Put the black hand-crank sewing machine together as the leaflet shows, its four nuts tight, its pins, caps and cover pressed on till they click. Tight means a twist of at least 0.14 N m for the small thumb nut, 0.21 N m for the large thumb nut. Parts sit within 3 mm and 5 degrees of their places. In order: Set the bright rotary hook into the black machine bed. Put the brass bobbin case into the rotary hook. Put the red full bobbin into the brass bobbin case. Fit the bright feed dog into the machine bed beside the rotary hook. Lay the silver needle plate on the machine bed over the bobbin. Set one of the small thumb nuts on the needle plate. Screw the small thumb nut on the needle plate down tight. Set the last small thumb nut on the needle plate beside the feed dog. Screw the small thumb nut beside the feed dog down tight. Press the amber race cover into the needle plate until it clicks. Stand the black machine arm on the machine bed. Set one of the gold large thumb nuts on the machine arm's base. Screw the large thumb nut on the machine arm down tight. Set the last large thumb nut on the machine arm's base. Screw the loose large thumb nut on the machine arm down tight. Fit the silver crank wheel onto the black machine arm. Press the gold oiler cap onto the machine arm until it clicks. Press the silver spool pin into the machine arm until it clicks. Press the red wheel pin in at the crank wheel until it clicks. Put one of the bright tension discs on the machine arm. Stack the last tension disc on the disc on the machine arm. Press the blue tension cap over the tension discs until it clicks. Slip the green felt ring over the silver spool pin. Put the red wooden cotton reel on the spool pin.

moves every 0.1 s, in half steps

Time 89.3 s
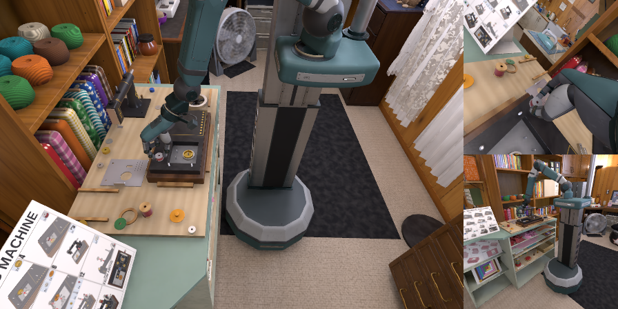C549 R447654388499599490405496470009t516530624i516563625m507545563e506522423

R578506572500502498500
R566508564500502498500
R552510556500502498500
R533514545
R517518533
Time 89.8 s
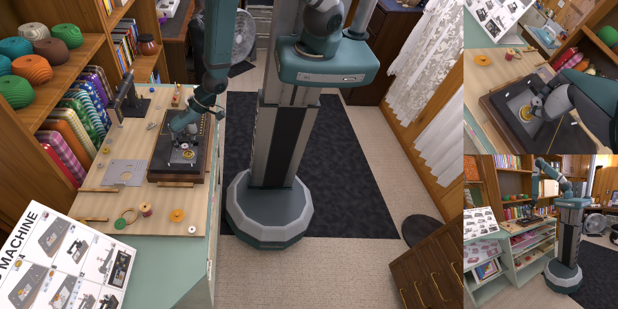C549 R465656399499599490404497473009t516530624i516563625m507545563e507518425

R503514526498500498500
R497506520
hold
hold
R493502518
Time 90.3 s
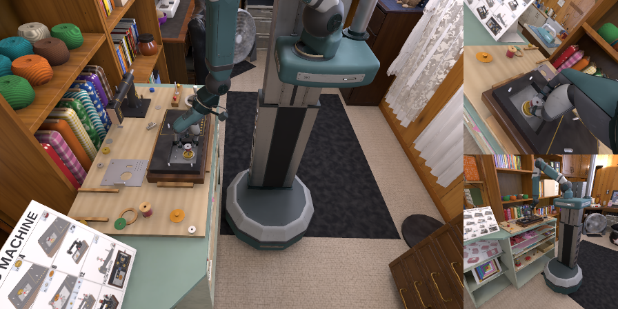C549 R466657400500599490404497473009t516530624i516563625m507545563e507519425

hold
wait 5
R493508520
R491514520
R491518520
R491518520
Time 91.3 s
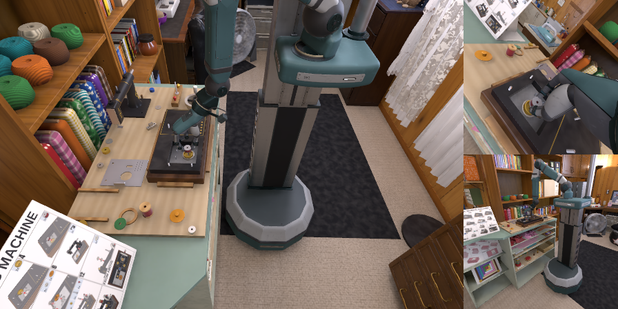C549 R466660400500599490404497473009t516530624i516563625m507545563e505521425

hold
hold
hold
hold
R493502518
R493504518
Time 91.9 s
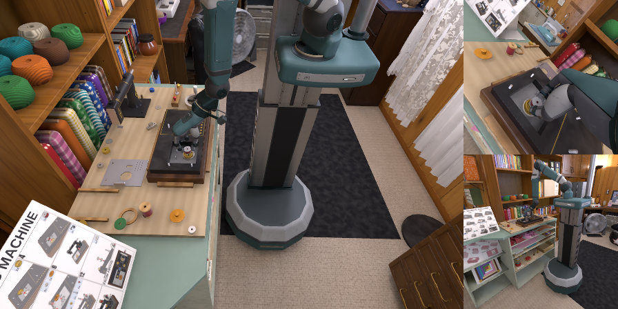C549 R465661400500600490404497473009t516530624i516563625m507545563e504523425

R493506518
R493508518
hold
R495508520
R495510520
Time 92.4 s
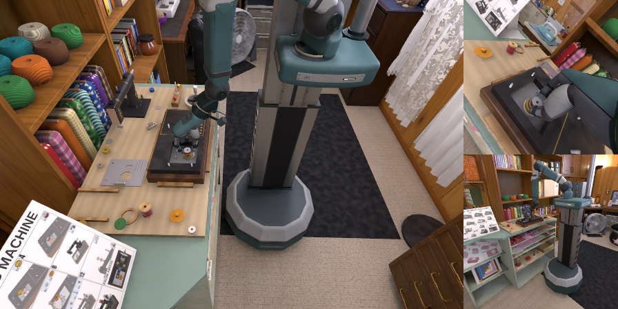C549 R465662400500600490404497473009t516530624i516563625m507545563e503524424

R495510518
R493510518
R493508518
hold
hold
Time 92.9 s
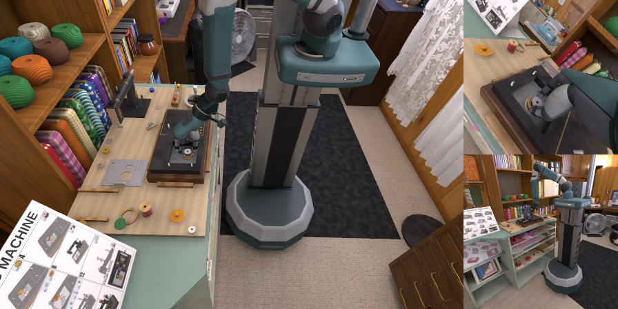C549 R465664400500600490404497473009t516530624i516563625m507545563e502525424

Rt501510498i501492498
Rt500503499i500497499
Rt500499500i500501500
Rt500497500i500503500
Rt500495500i500505500
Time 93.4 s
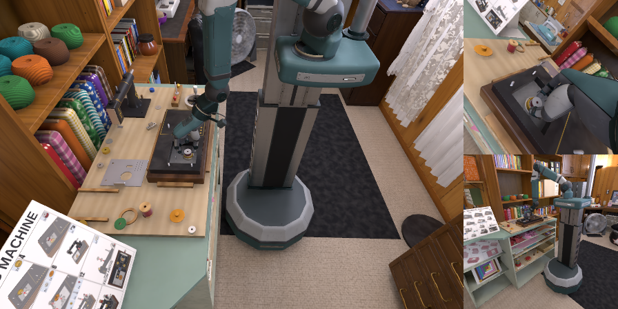C549 R465664400500600490404497473013t515527624i516565625m507545563e502526424

hold
hold
Rm500499504
Rt500499500i500501500m500499506
Ri500501500m500500507
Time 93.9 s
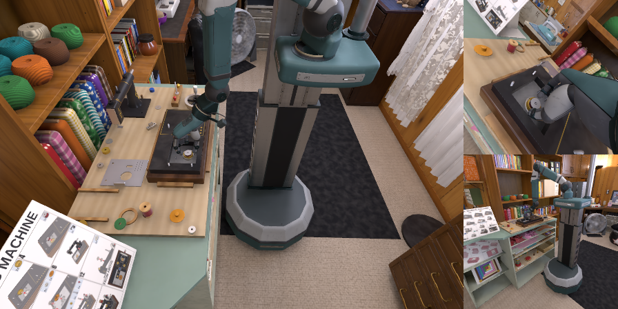C549 R465664400500600490404497473018t515524624i516569625m507544567e502526424

Rm500500506
R495492518498500500500i500501500m500500506
R495482520m500500502
R495472520m500500502
R495464518m500500502
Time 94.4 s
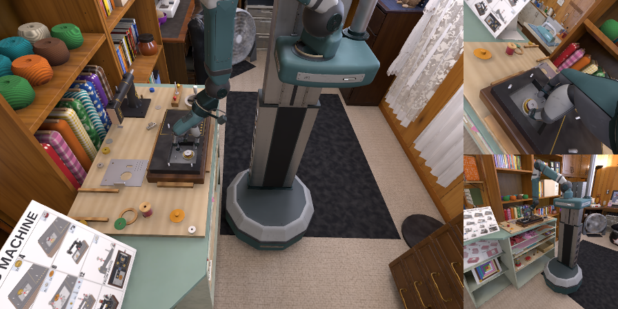C549 R465660400499599490404497474019t515523624i516570625m507544573e504522425

R493462518
R495468518
R493482518
hold
hold
